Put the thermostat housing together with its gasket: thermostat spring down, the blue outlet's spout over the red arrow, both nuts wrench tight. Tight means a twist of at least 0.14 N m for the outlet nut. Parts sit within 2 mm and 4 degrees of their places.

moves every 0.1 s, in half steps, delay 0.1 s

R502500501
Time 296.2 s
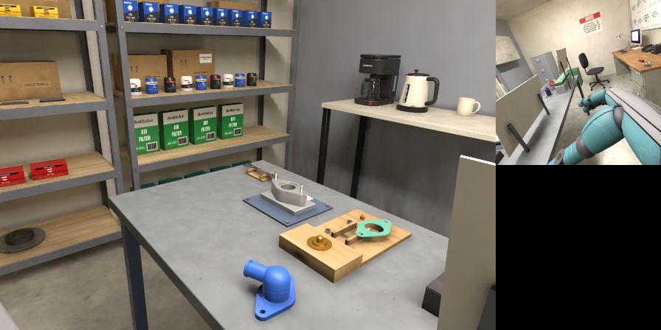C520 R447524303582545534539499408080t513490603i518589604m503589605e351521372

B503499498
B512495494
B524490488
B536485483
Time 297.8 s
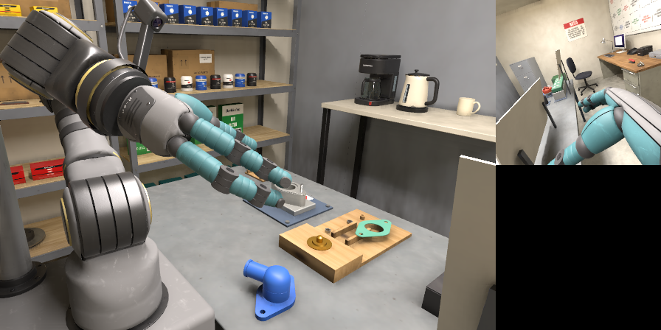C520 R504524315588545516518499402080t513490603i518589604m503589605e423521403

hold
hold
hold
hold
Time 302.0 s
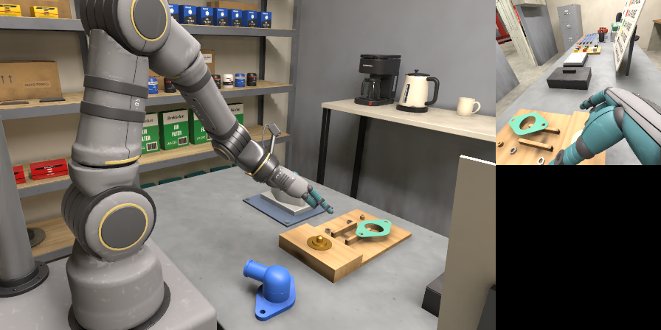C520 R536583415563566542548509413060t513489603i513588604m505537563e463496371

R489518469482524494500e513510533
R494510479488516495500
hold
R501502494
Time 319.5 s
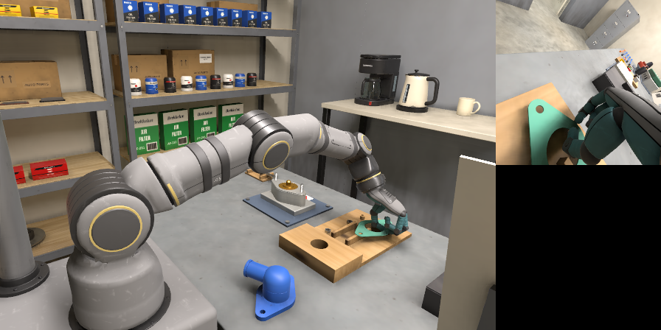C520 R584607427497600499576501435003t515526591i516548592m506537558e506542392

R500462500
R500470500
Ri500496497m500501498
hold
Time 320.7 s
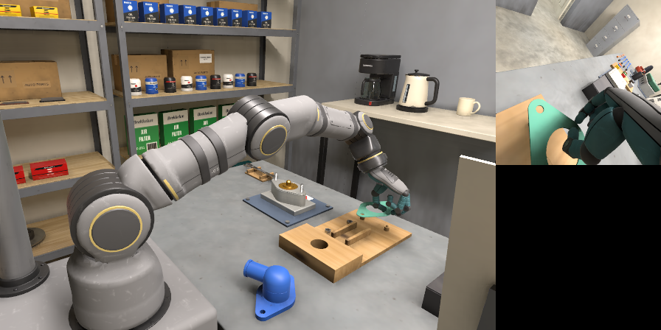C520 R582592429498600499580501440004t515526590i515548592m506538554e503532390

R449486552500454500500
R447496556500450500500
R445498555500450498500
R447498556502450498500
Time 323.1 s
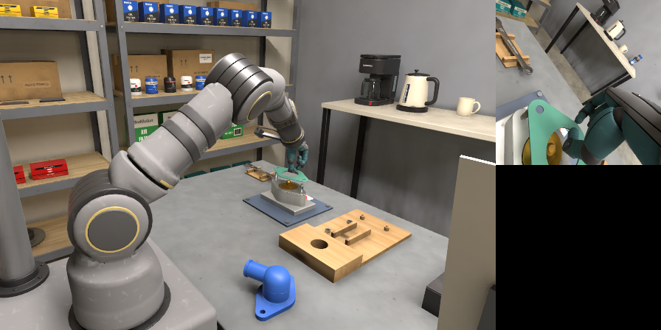C520 R536590480501600502562498578004t515526590i515548592m506538554e498521386

hold
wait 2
R502500498
R502504498498502500500
R502506500496502500500
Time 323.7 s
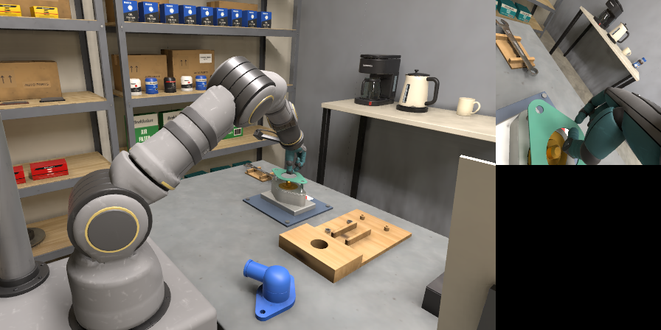C520 R535591481500600502561498579004t515526590i515548592m506538554e498521386

R502508500e493502511
R502510500498502500500e493500509
R502510498
R500512498
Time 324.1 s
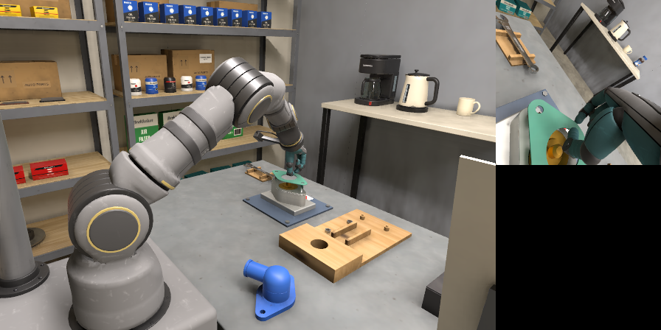C520 R536593481501600500562499578004t515526590i515548592m506538554e497521388

R500512498
R500512500
R500508500
hold
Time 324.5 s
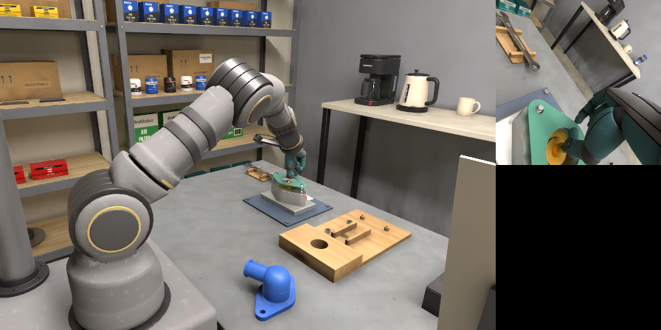C520 R535595481500600500562499578004t515526590i515548592m506538554e497522388

hold
hold
R502500498t500503499i501496498
Rt500501500i500499500
Rt500499500i500501500
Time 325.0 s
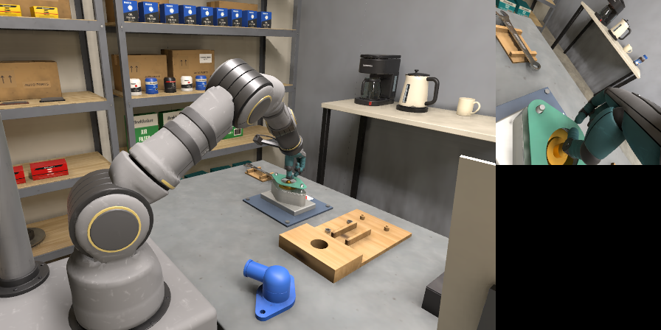C520 R536595481501600500562499578004t515526591i515548592m506538554e497522388

Rt500499500i500502500
Rt500498500i500503500
Rt500496500i499507500m500499504
Rt500498500m500500505
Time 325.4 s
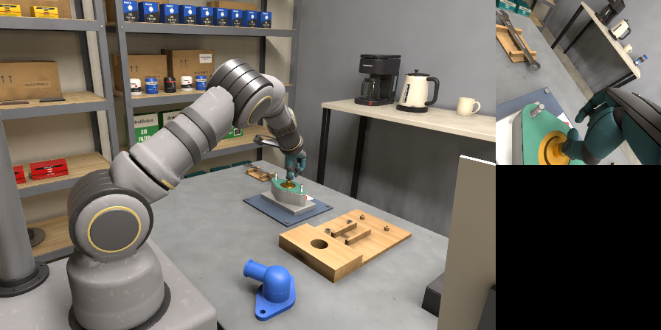C520 R536595481501600500562499578008t515524591i515551592m506537555e497522388

Rm500500505
Rm500500505
hold
R500496500
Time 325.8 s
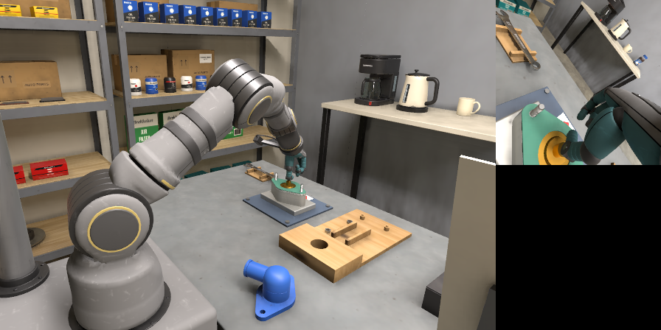C520 R536595481501600500562499578011t515523591i514556592m506537561e497522388

R500486500
R500468500
R500444498
R500424498
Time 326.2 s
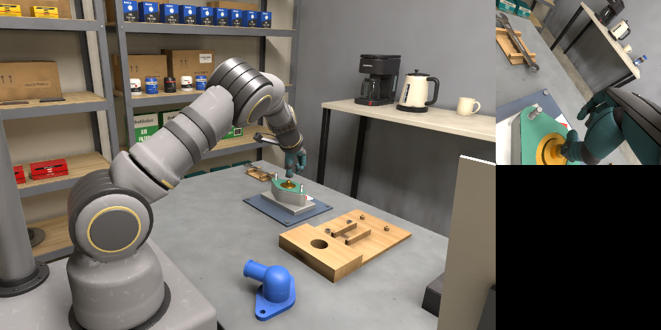C520 R536592481501600500562499578011t515523591i514556592m506537562e497521387

R500412498
R500414498
R502426498
R500446498
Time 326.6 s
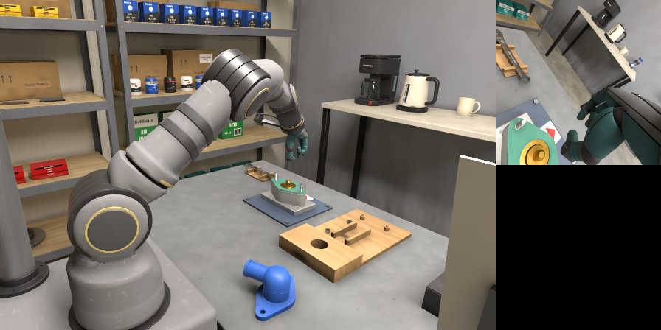C520 R536578481501600501562499578011t515523591i514556592m506537562e496518385

R500466500
hold
hold
hold
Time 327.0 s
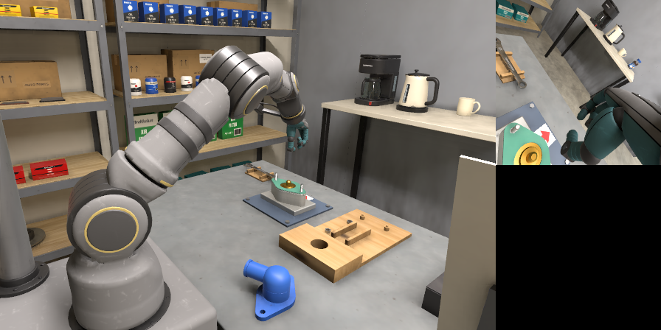C520 R535574481501600500562499578011t515523591i514556592m506537562e495517385

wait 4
B500503500
B500513500
B500528499
B499543499
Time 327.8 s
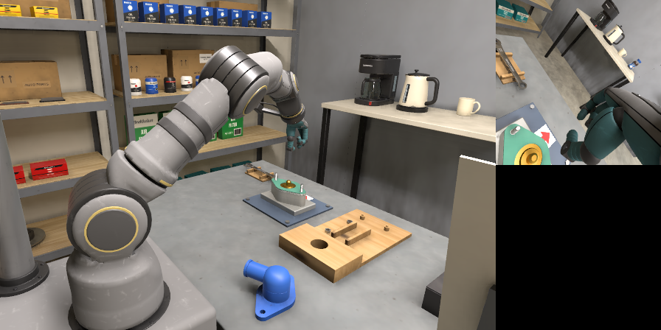C520 R534574483500600501562499578011t515523591i514556592m506537562e492517389

B499554498
R498500502 B499561498
B499564498
B499563499
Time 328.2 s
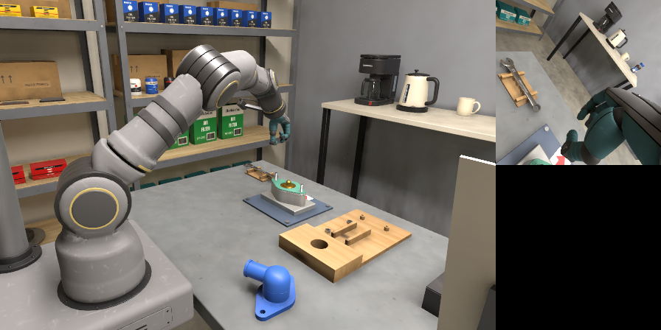C520 R522574497500600501563499578011t515523591i514556592m506537562e482517402

B499557499
B499548499
B499536499
B499522499
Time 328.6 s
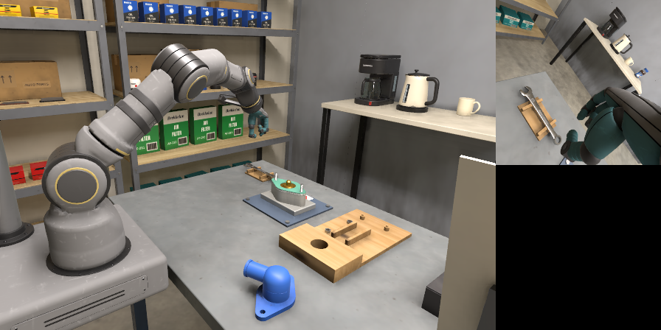C520 R507574517501600500563499578011t515523591i514556592m506537562e465517422

hold
hold
hold
hold
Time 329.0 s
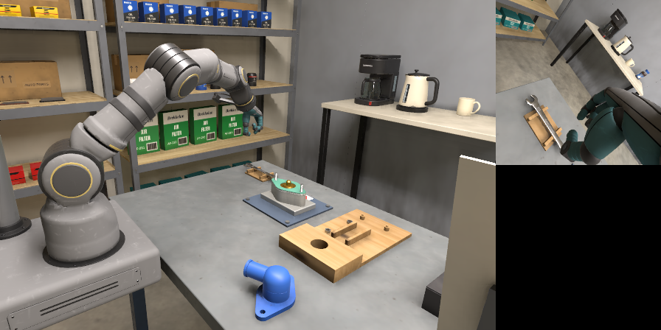C520 R505574519500600501563499578011t515523591i514556592m506537562e464517424

hold
hold
hold
Ri500501502m500500501
Rt500495506i499507508m499500508
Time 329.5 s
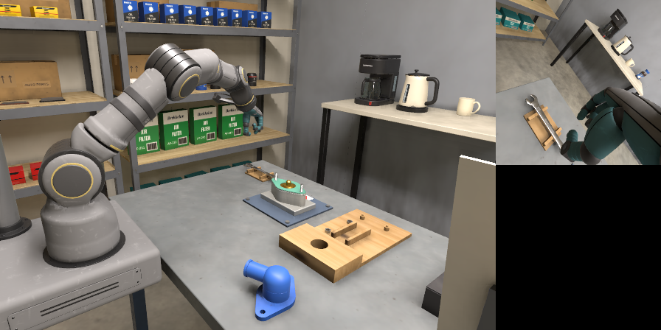C520 R505574519501600500563499578011t515523591i514556592m506537562e464517424

Rt500484513i500519513m498510528
Rt499474513i501525511m498534540
Rt499475507i503522505m499546533
Rt498482500i504514499m500541515
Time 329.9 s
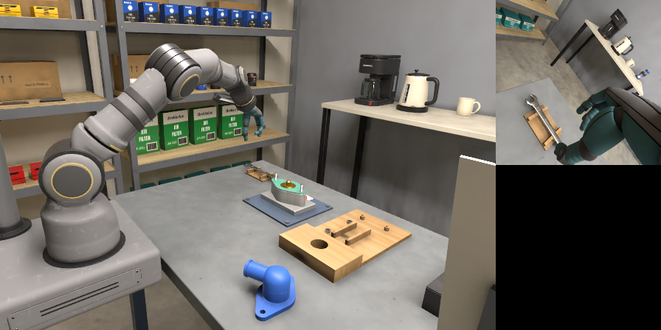C520 R505574519501600500563499578062t514499605i515583606m503564603e464517424

Rt499490498m500525502
Rt499495499
hold
Rm500502500
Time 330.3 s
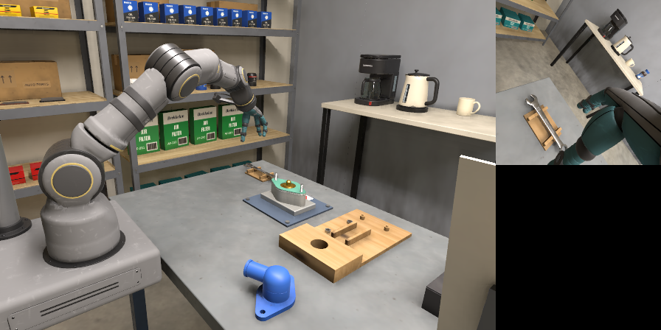C520 R505574519501600500563499578080t513489603i518585605m503589605e464517424

R512498495502502496500i500504499
R539496487505504490500
R579492470511508481500
R618488449516512471500
R652484423521512461500
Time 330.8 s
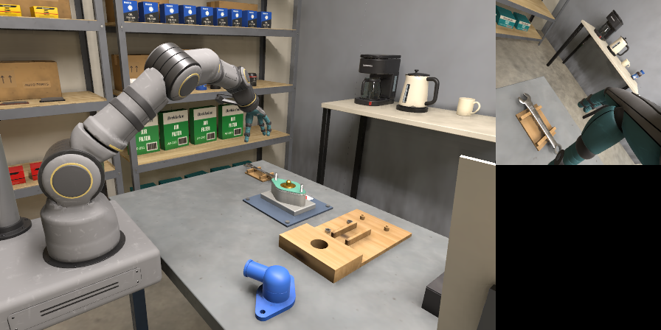C520 R512573517507600504565493576080t513489603i518588605m503590605e465516421

R675478393521510455500
R681476359522506452500
R674480327518498453500
R648488295513490459500
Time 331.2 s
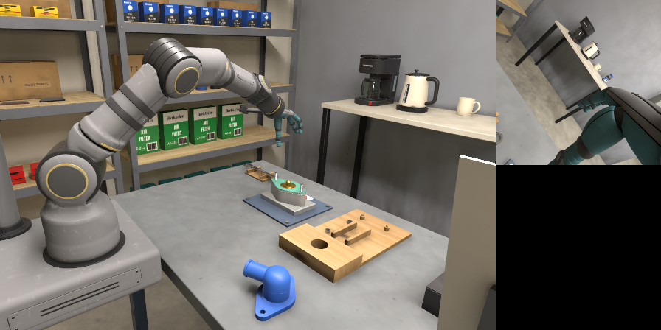C520 R540570500531594514564468570080t513489603i518589604m503590605e465513411

R612502266506482470500e482470416
R574512239494472477500e472468420
R528528215477464488500e463468427
R479542200466458501500
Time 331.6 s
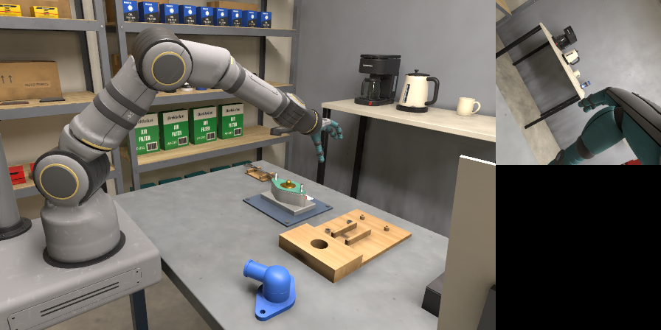C520 R559570463546586520549456575080t513489603i518589604m503590605e462508398

R429554196460460519500
R386558204461464535500
R354554226464472547500
R338544261472480554500
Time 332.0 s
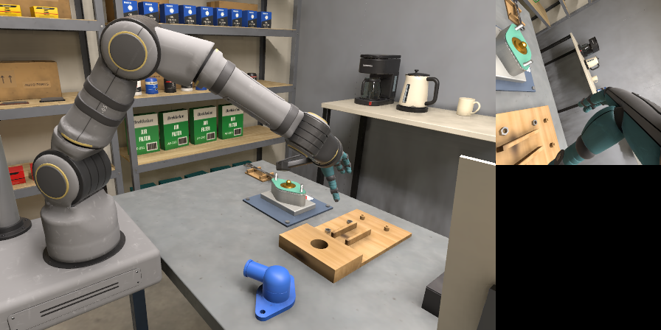C520 R547578415535593511534477591080t513489603i517589604m503590605e454504388

R338530303480488555500
R359518351486494549500
R393508398491496537500
R434502441494498526500
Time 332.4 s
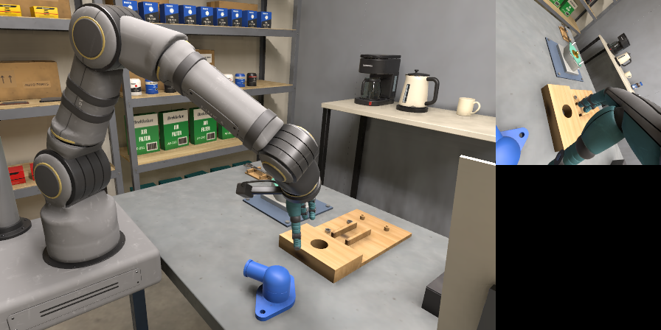C520 R521583384508600502532496595080t513489603i517589604m503590605e448501385

hold
hold
hold
R502500502
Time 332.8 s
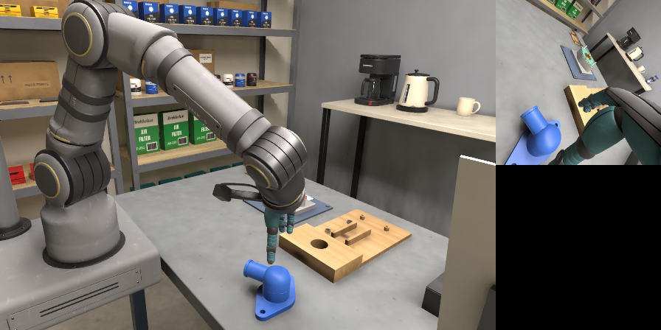C520 R515583378500600500532500595080t513489603i517589604m503590605e448501384

hold
R502502502t500502501i500498501m500498500
R502518502t500505501i500497501
R502536502t500501500i500498500
R502558502t500505501i500496500m500495500
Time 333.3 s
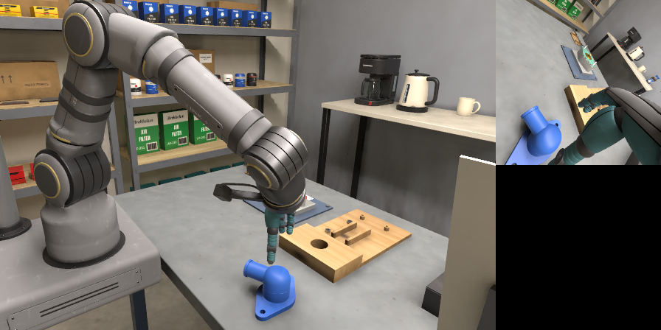C520 R515584378500600500531500595080t513491604i517587605m503588605e448501384

R500572502t500510503i500494502m500496501
R500576502t500501500i500499500m500499500
R500574504t500503500i500497500m500496500
R500560504500498498500t500511502i500492501m500495500
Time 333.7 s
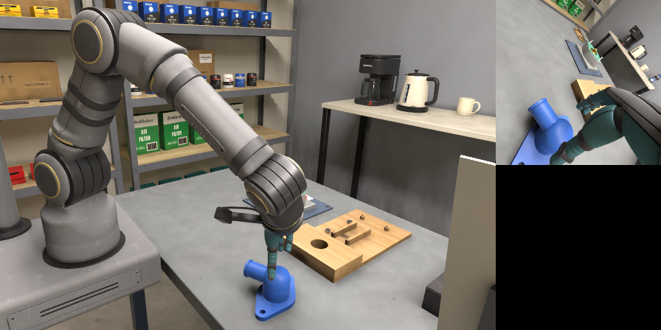C520 R515595379500600500531500595074t513496605i517582606m503585606e453505381

R500548502t500498500i500505499m500499500
R500530500t500498499i501506498m500499500
Rt500496498
hold
